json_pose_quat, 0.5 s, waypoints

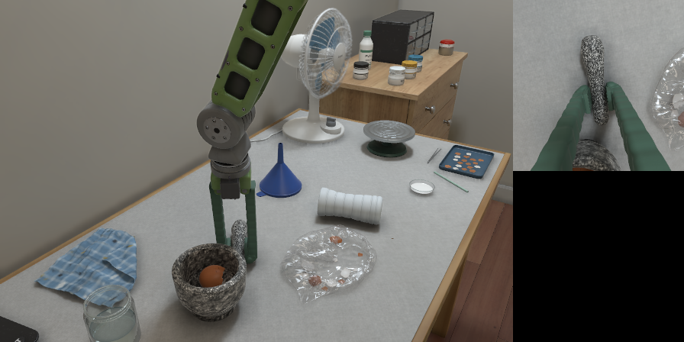R 676 271 24, 16 -7 -98, -42 -91 0, 25. Camera 11 508 592, 81 -35 -48, -41 -91 -3
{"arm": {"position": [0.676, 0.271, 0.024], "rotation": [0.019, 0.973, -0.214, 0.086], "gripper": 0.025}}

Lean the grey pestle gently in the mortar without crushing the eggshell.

{"arm": {"position": [0.658, 0.279, 0.139], "rotation": [-0.122, 0.939, -0.300, -0.120], "gripper": 0.000}}
